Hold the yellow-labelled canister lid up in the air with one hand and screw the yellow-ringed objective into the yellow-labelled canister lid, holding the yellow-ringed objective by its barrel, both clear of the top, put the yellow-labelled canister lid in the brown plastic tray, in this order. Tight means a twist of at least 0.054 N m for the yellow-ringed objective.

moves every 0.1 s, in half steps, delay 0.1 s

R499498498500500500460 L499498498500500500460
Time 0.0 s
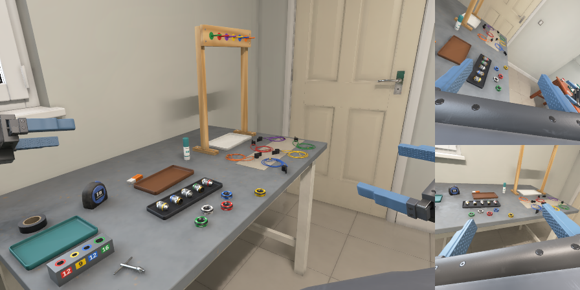C517 R571541352449507586579465550110e572637235 L427528378570515570569457441110e300597297

R493494510496502499460 L505496506505502497460
R484490531489502497460 L513496519512506495460
R474486557479504494500 L521496535519510491500
R469484576471506491460 L528494546527512487464
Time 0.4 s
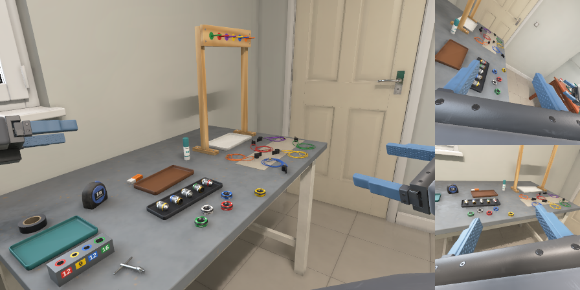C517 R569540357450513586579467551079e576635237 L429528381572509569566459437079e301599297

R463488587467508490478e601428589 L532492554530514484500e529524509
R460494590465508492500e591422599 L534492554532516483500
R459502588467508492500e579420597 L532492552532516483500e495474530
R459512586467508490500e565422595 L531492549532514485500e470434545
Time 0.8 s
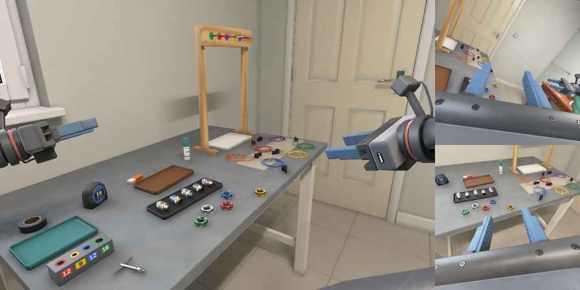C517 R561539377456537582580476554048e597620254 L437527393579486560554468422054e306602299

R460524584467506490500e546428595 L529492549532514485500e462410557
R462532583467506490500e531436597 L529494549532516485500
R464540579469506491500e512450591 L527496548529516486500
R464548577469506491500e498460589 L527494550529514486500
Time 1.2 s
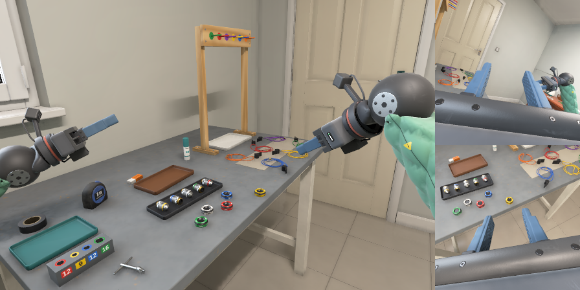C517 R554546395463558572582484555048e608605274 L444527404582464545541482411054e300587311

R463554574471506493500e484470587 L529492550532514485500
R463560573471506493500e475482584 L531496549532516485500
R467564569471506491500e465488581 L529494549532516485500
R468566565473506492500 L530494547531516486500
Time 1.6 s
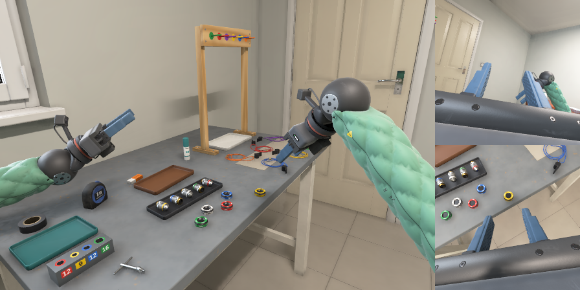C517 R547559412469575558583491555048e606598291 L451526416580446526530499405054e304573326

R469568562475506492500 L528494546531516486500
R469570560475506492500 L528496546529514486500
R471570556477504493500e450502562 L528498544529514486500
R472568552481504494500e448506553 L525496541527512485500
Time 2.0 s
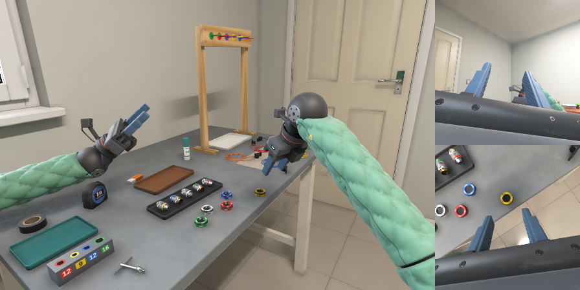C517 R540577428477588542585498552048e596596308 L458526428575433500519521404054e323570343

R478560539487504496500e459508538 L519496533522510488500
R484548526494502498500e471510520 L514496523517508493500
R490528512 L507496512510504495500
R493508502
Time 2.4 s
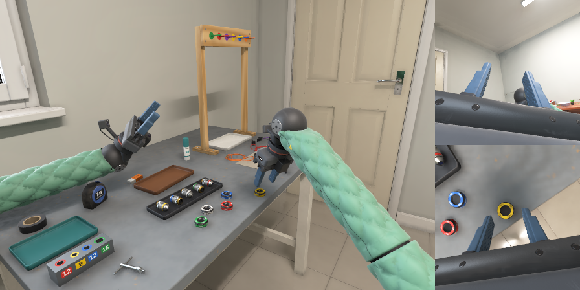C517 R537588435478591536586500551048e592598312 L462526433570430487515532406054e333569350

hold
hold
hold
hold
hold
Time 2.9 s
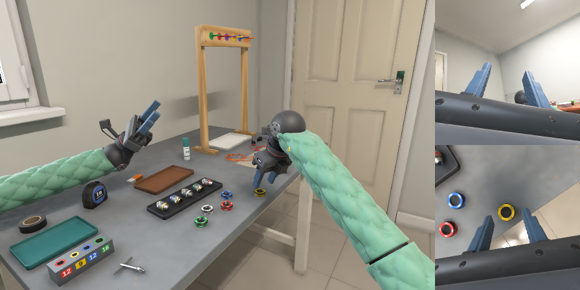C517 R536588435478590537586500551048e591598312 L462526434569429487515532407054e335569351

R499494496 L497494495
R499492496
hold
hold
R498500499
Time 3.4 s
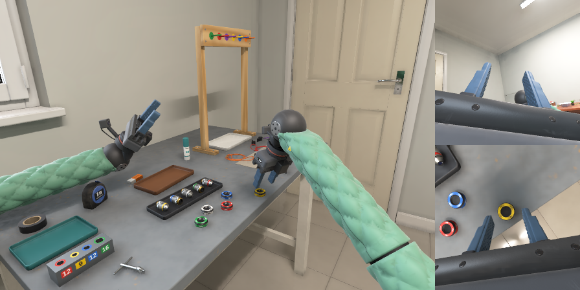C517 R537588434478590537586500551048e591598312 L462526433569429487515532407054e335569350

R493510502
R488522505498500499500
R488528507
R491526508
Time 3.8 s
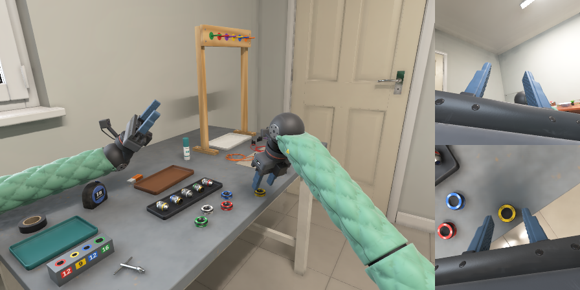C517 R535591435479591536586500551048e590599312 L462526433569429487515532407054e335569350

R492520506
R493512504
R496504501
R498498499
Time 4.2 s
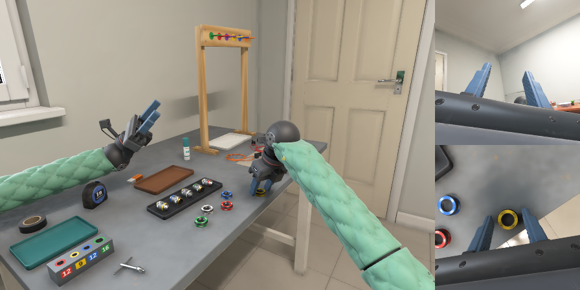C517 R534596437479591536586500551048e589600312 L462526433569429487515532407054e335569350

hold
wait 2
R499496498500500500460
R499496498500500500460
R499496498500500500460
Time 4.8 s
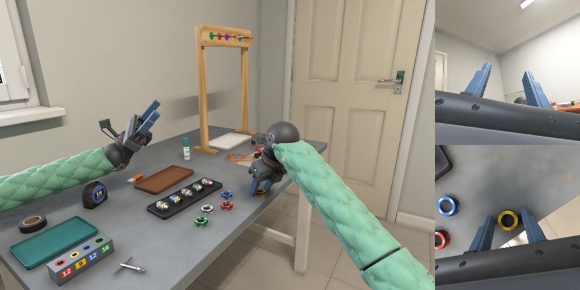C517 R534596437479591536586500551035e589600312 L462526433569429487515532407054e335569350

R498496499500500500490
R498492499502500501490
R497472497501500502490e488500513
R495446496500502506500e485494521
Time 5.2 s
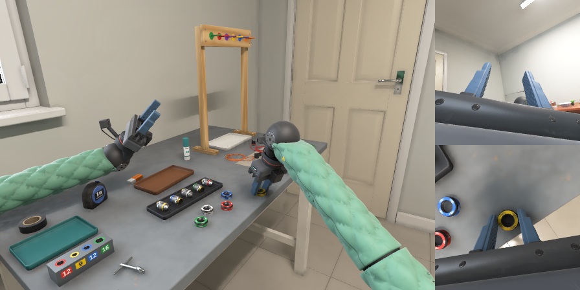C517 R534595437478591536586501551034e589600312 L462526433569429487515532407054e335569350

R484422497500504513500e480488532
R471404498501506517500e474488538
R449406495501506519500e462494543
R433414494502506521500
